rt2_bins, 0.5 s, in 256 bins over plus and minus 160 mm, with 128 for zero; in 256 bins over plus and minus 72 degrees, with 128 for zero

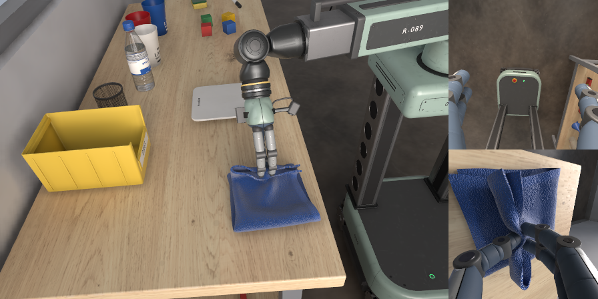R 286 -646 966, 55 4 -84, 83 7 55, 0, tips 0 -12 144, 12 5 147, -12 5 147. L 586 -24 1100, 0 0 -100, 0 -100 0, 126, tips 0 75 145, 12 -74 147, -12 -74 147. Camera 790 -702 1486, -74 -4 -67, 3 100 -9

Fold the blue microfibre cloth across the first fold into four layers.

0 118 128 116 128 126 128 255 128 128 128 128 128 128 128 128 128 128 128 128 128 128 128 0 128 128 128 128 128 128 128 128 128
